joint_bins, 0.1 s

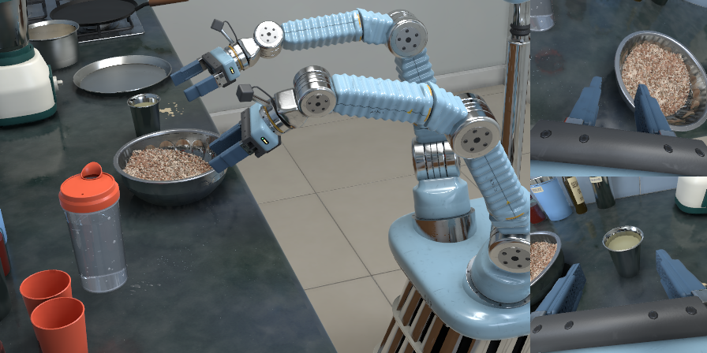R joints -64 19 -72 84 39 20 137, 675 -237 113, 94 11 -31, 12 -99 0, 94. L joints -31 23 -25 57 5 51 172, 681 161 127, 78 -28 -56, -23 -96 16, 45. Torso joints 250. Camera 937 1619 876, -20 -86 -48, -96 26 -6

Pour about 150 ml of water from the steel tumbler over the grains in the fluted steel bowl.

124 137 118 126 127 133 140 255 119 136 109 123 140 128 128 122 127
